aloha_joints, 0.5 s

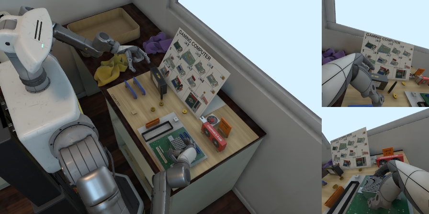R joints 0 53 -46 122 9 -22 93, 463 -154 80, 4 78 -63, 100 -6 -1, 63, tips 12 11 134, 25 90 135, 7 91 135, -11 43 71. L joints 9 81 -48 114 -21 -2 148, 530 300 185, 13 -76 -64, -99 -17 -1, 54, tips 11 -4 133, 15 -102 135, 7 -47 80, -11 -43 71. Torso joints 816. Base. Camera 81 -602 1133, 33 51 -79, 84 -53 0
[0.165, 1.409, -0.833, 1.984, -0.361, -0.042, 2.591, 0.52, 0.011, -0.004, 0.133, 0.015, -0.102, 0.135, 0.007, -0.047, 0.080, -0.011, -0.043, 0.071, -0.009, 0.928, -0.811, 2.127, 0.153, -0.391, 1.628, 0.61, 0.012, 0.011, 0.134, 0.025, 0.090, 0.135, 0.007, 0.091, 0.135, -0.011, 0.043, 0.071, 0.816, 0.000, 0.000, 0.000]

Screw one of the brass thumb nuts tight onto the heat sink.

[0.165, 1.409, -0.833, 1.984, -0.361, -0.042, 2.590, 0.71, 0.009, 0.010, 0.133, 0.016, -0.112, 0.134, 0.007, -0.047, 0.079, -0.011, -0.044, 0.071, -0.009, 0.928, -0.811, 2.127, 0.152, -0.391, 1.628, 0.60, 0.012, 0.012, 0.134, 0.025, 0.091, 0.135, 0.006, 0.090, 0.135, -0.011, 0.043, 0.072, 0.816, 0.000, 0.000, 0.000]
